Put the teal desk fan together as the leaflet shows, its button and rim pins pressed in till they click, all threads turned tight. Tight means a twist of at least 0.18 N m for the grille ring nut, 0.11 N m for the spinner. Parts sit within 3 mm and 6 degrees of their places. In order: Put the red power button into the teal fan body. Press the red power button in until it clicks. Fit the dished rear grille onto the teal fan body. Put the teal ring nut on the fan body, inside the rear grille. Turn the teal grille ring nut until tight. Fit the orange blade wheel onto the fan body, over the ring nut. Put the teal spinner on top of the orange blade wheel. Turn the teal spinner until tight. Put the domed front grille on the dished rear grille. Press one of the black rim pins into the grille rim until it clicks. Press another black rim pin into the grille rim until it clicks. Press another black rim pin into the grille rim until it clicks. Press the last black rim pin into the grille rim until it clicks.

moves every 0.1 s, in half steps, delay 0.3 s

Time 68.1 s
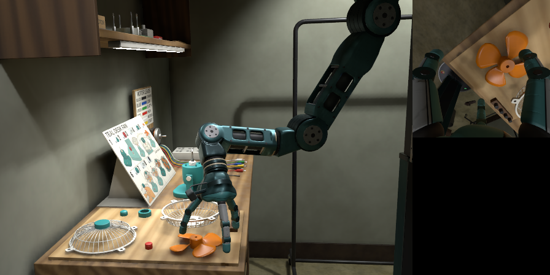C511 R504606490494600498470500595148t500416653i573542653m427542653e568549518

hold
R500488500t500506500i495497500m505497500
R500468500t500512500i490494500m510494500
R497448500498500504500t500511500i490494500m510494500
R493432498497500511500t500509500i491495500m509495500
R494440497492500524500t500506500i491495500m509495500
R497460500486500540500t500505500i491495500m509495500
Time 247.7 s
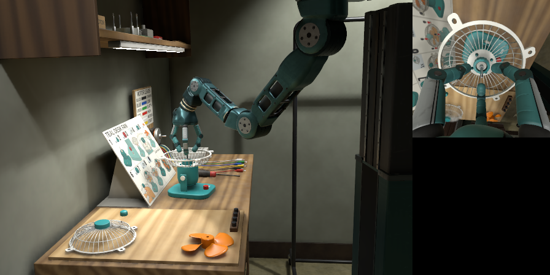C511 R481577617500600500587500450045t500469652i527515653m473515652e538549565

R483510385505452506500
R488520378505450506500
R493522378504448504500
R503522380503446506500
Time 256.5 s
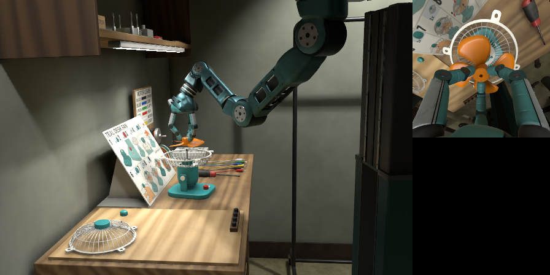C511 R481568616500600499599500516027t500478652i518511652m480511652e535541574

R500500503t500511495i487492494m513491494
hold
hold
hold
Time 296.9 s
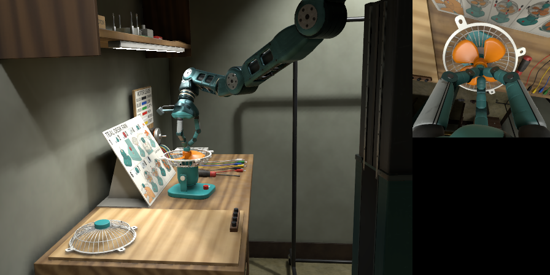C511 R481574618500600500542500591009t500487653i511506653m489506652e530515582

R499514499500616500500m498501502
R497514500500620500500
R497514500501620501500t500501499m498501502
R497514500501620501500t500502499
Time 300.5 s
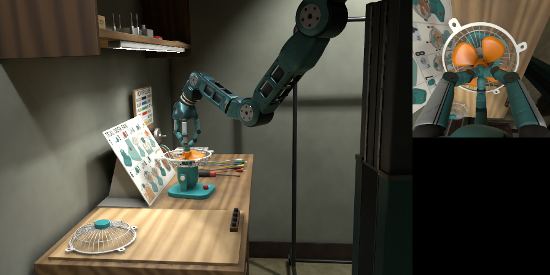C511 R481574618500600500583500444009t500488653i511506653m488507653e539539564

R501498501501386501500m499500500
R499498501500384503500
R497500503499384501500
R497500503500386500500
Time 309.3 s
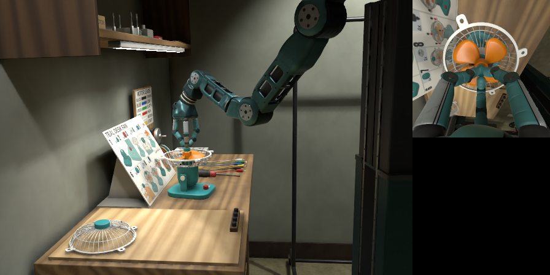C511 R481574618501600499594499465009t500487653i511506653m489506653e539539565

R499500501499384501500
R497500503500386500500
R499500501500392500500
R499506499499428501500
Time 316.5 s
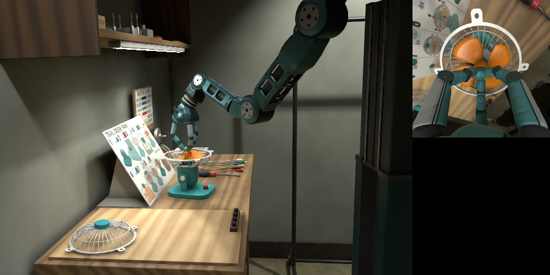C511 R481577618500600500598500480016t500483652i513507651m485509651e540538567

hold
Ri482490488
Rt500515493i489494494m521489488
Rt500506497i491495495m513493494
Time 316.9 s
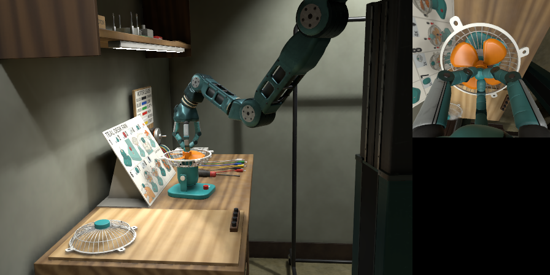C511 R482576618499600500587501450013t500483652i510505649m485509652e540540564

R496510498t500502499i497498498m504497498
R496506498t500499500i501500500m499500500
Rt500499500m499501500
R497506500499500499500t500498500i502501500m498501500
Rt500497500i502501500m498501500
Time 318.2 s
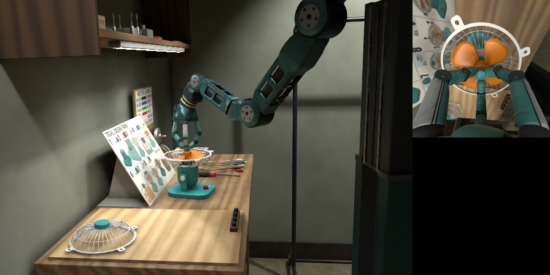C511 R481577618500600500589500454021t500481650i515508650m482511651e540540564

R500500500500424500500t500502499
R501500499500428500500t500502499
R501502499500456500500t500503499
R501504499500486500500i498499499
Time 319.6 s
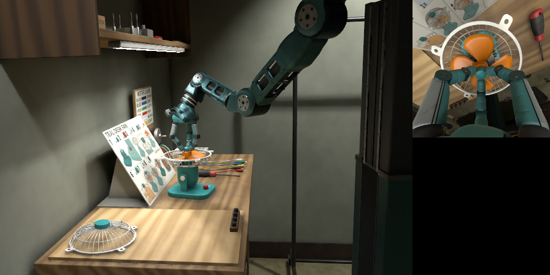C511 R481577617500600500594500534023t500479652i517510652m484509652e538533573

R500502500t500509497i491495496m510494494
R499504501500502500500t500516492i481489489m520489487
R499504501t500517491i479488487m522487485
R500504503500506500500t500514493i483490490m519489488
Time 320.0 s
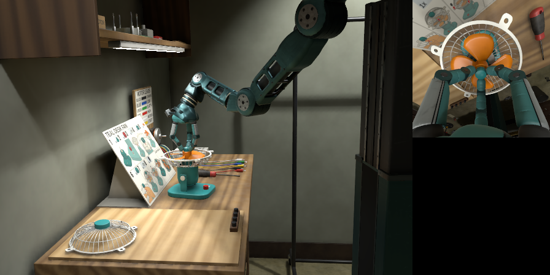C511 R481577617501600500594500533023t500479652i518510652m485509653e538532573

R500504503500524500500t500515493i481489489m521488487
R500504503500542500500t500517491i478488486m523486484
R500504503500552500500t500518491i477487486m524486484
R499504501500558500500t500518490i478488486
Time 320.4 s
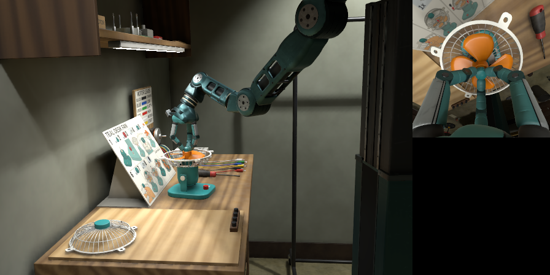C511 R481577617500600500596500529017t500482651i515509651m487508651e538533573

R498506504500560500500
R498508504501560499500
R498508504501560499500
R498510504501556499500
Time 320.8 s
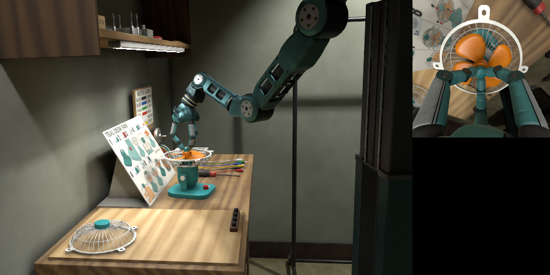C511 R481577617500600499600500490015t500482651i514508650m489507651e540537568

R498514504500536500500t500512495i484491491m518490489
hold
Rt500511494i484490489m519489487
Rt500512494i483490488m520488486
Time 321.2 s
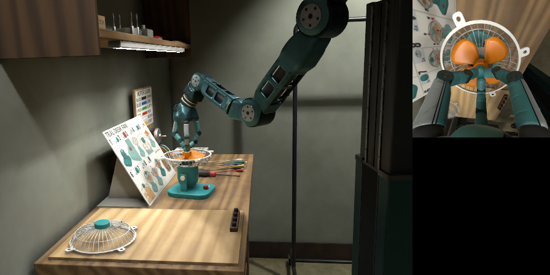C511 R481576617500600500588500452010t500486649i511507649m489506650e540540564

R498514504i482490488
R498510504t500507497i488493493m514492491
R498506504t500498500i499499499m501499498
Rt500492503i507504503m492505502
Rt500490503i509505503m490506502
Rt500490504i510506504m490506503
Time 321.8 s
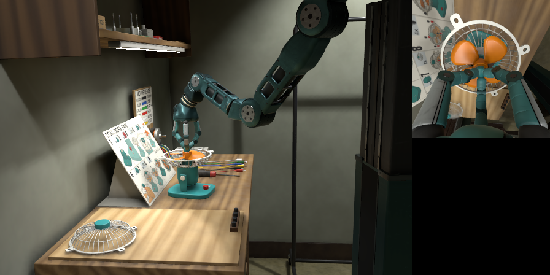C511 R481576617499600500587501450010t500486649i512507649m489506650e540540563

Ri505503502
Rt500499501i501501501m499501501
Rt500501500i499499500
hold
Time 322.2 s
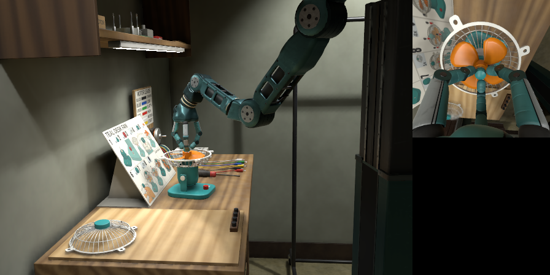C511 R481577618500600500586500450028t500477652i519511652m481511652e540540563

hold
R500500500500462500500
R500500500500422500500t500501500m501500500
R501500501500408500500
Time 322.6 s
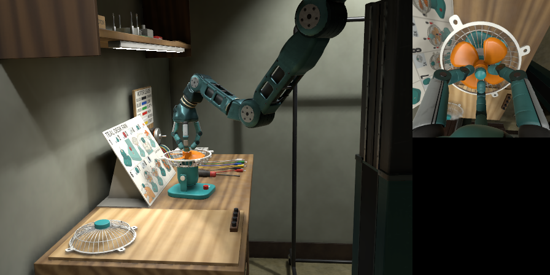C511 R481577617500600500586500450031t500476653i520512653m479512653e540540563

R501498501500408500500
R500498500500408500500
R499500501500408500500
R499500501500408500500
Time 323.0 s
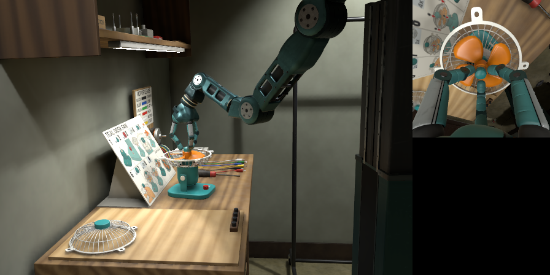C511 R481577617500600500600500493029t500477653i520511653m480512653e540537568

R500500500499408501500
R500500500499408501500
R500500503500414500500
R500500500500448500500
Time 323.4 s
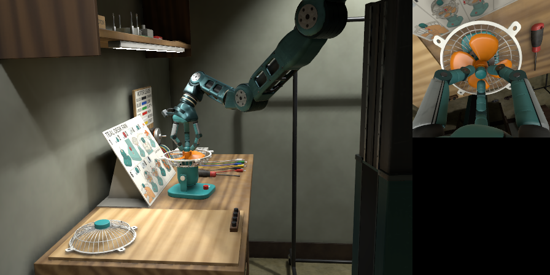C511 R481577617501600500581499559029t500477653i520511653m480512653e536528576

R500502497500482500500
hold
hold
hold
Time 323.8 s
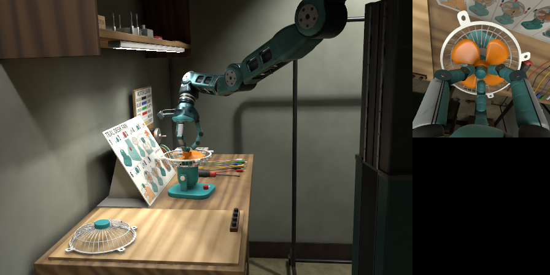C511 R481577618500600500536500593029t500477653i520511653m480511653e529513583

Rt500506500i495497500m505497500
hold
R500502500500502500500t500506499i494497499m505497499
Rt500501499i499499499m505497499
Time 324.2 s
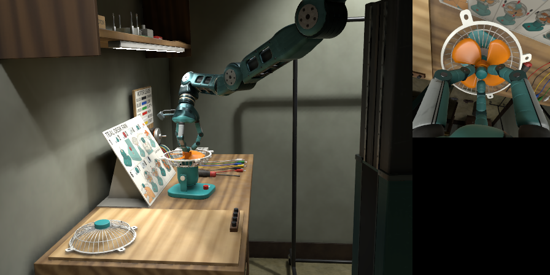C511 R481577617500600500534500594029t500477653i520511653m480511653e529513583

Rt500505498i494496497m505497498
Rt500513494i483490491m515492492
R500502500t500521489i475485484m522487485
R500504500499502499500t500517492i479488488m518489489
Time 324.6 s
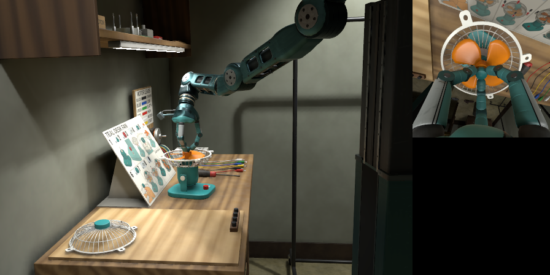C511 R481577617500600500535500594021t500481653i517510653m484509653e529513583

Rt500517492i478487487m519489489
R500506500500508500500t500519491i476486485m521488487
R500506500500528500500t500521489i473484482m523487484
R500506500500548500500t500522488i472484481m524486483
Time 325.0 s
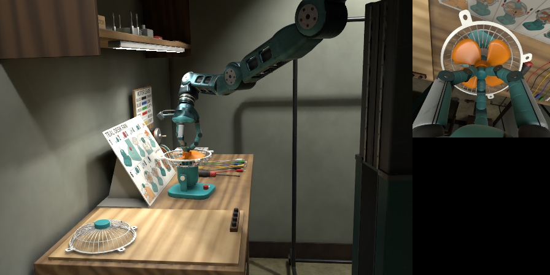C511 R481577617500600500536500593018t500483652i516509653m486508652e529513583

R500506500500560500500
R501506501501566499500
R501508501501568499500
R501510501500568500500
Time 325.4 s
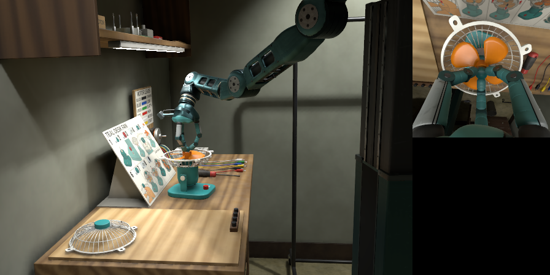C511 R481577617500600500553500585017t500483652i515509652m487508651e532519581

R501510501500568500500
R503514500499570499500t500516491i478487485m521488486
R501516499499570499500
R501518499499568499500t500515491i478487485m522487485
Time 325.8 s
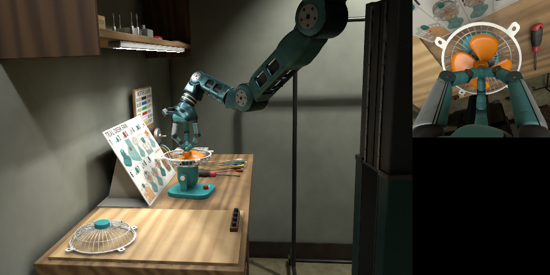C511 R481576617500600501589500545010t500489650i512507651m488507651e537529575

R501518499499568499500t500516491m523487484
R500518497497568500500
R499518499499570499500
R499518499499566499500
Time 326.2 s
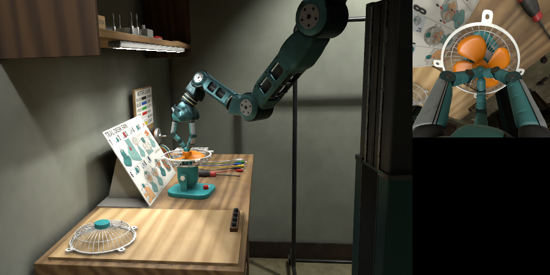C511 R481576618500600501600500497009t500487650i510506650m488507651e539536569

R497520500499540499500
R497520500499516499500
hold
hold
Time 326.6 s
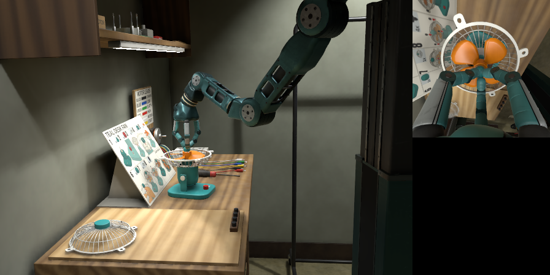C511 R482575617499600500588501453009t500487650i510506650m488507650e540540564

R497516500m522487485
R497512500t500511494i486492491m516491490
R497510500t500499499i499499498m503498498
Rt500491502i509505502m493504502
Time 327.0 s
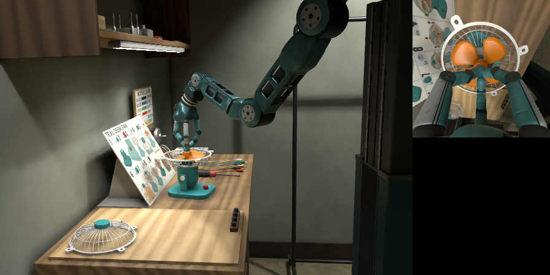C511 R482575617499600500587501450009t500487650i510506650m488507650e540540564

Rt500489503i510506503m491505503
Rt500489503i510506503m490506503
Rt500493502i504503502
Rt500499500m499501500
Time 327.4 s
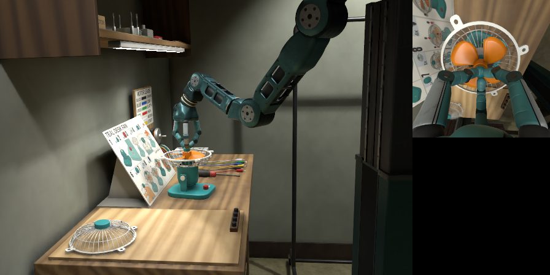C511 R481576617500600500587500450015t500483651i514508650m487508650e539540564

Rt500502500
hold
R500500500500480500500
R500500500500442500500
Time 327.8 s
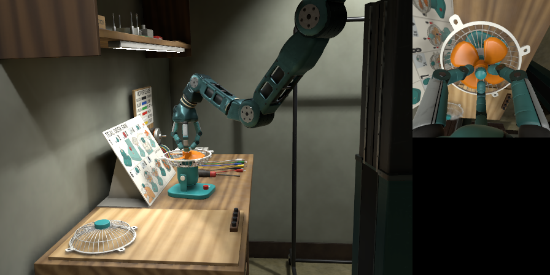C511 R481577617500600500586500450032t500475653i520512653m479512653e540540563

R501500501500416500500
R500500503500410500500
R499500501500408500500
R500500500500408500500
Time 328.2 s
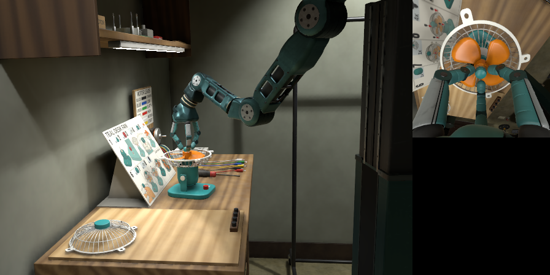C511 R481577617500600500597500476030t500477653i520512653m480512653e540539565

R500500500500408500500
R500500500500408500500
R499500501499408501500
R500500503500408500500
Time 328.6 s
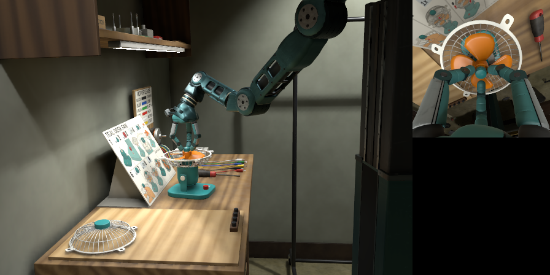C511 R481577617501600500593499536030t500477653i520512653m480512653e538532573

R500500500500430500500
R500502497499466499500
hold
R500500500500500500500
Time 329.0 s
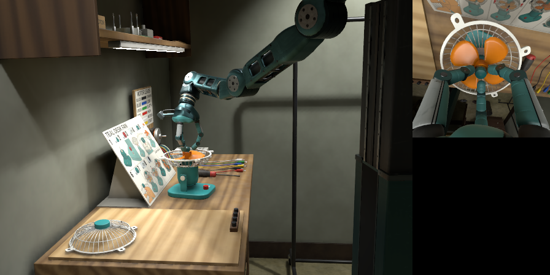C511 R481577618500600501542499591030t500477653i520512653m480512653e531518581

hold
hold
Rt500506500i494497500m505497500
hold
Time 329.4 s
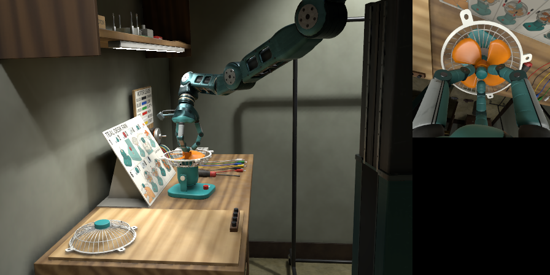C511 R481577617501600500534500594030t500477653i520512653m480512653e529513583

R499500499500502500500t500506500i494497500
Rt500501499i499499499m505497500
Rm505497500
Rt500507497i491495496m505497497
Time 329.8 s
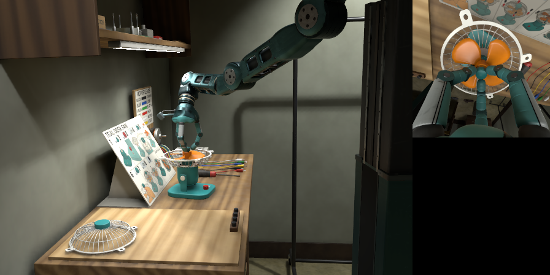C511 R481577617500600500535500594022t500481653i517510654m483510653e529512583

R500504500t500515494i481489491m514492492
R500504500500502500500t500519492i477486487m518490488
R500504500t500518491i477486486m519489488
R500506500500508500500t500520490i474485484m521488486
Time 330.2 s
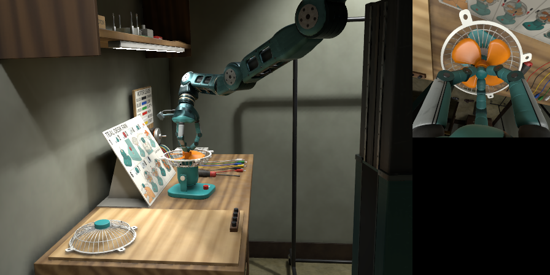C511 R481577617500600500535500594019t500482653i517510653m486508653e529513583

R501506501500528500500t500521489i472483481m523487484
R501506501500548500500t500522488i471483480m524486483
R500506500500560500500i471483480
R501508501500566500500
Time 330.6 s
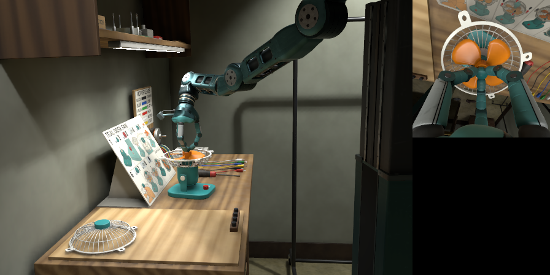C511 R481577617500600500540500592017t500483652i516509653m487508652e529513583

R501508501500568500500
R503510500500568500500
R503512503499570499500
R503516500499568499500t500513493i478487486m520489487
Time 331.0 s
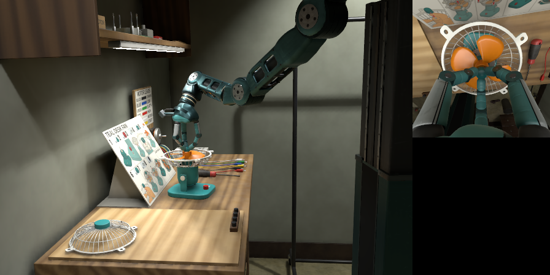C511 R481577617499600500576500566015t500485652i515509653m487508651e534525578

R501518499499568499500t500515492i478487485m521488486
R501518499499570499500
R503518497499570499500t500516491i477487484m523487485
R502520496499568499500
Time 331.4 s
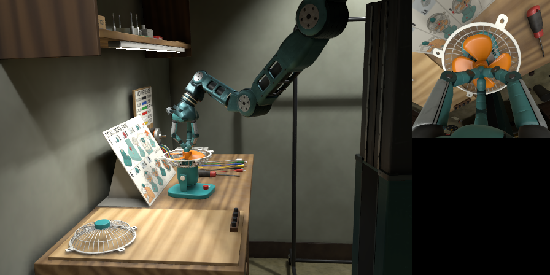C511 R481576618499600501598500522009t500489650i511506651m487507651e538533572

R500520497499568499500
R499520499499564499500
R499520499499542499500
hold
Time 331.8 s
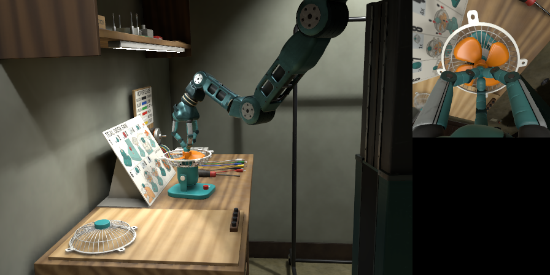C511 R481575618499600501596501473008t500488651i510506650m488507651e540538566

R499522499497506497500
hold
hold
R499510499t500517490
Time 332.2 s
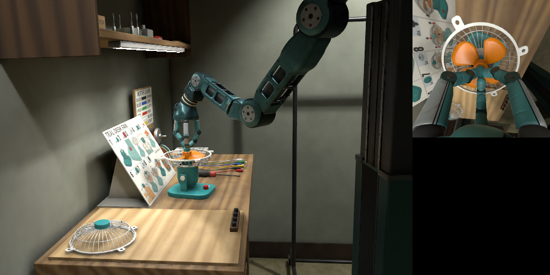C511 R481575617499600501587502451008t500488651i510506650m488507651e540540563

R499502499499496499500t500511494i485491490m516491490
R499500501499466499500t500499499i498499498m503498498
R499500501499434499500t500490501i508505501m493504501
R499500501500420500500t500488502i510506502m491505502
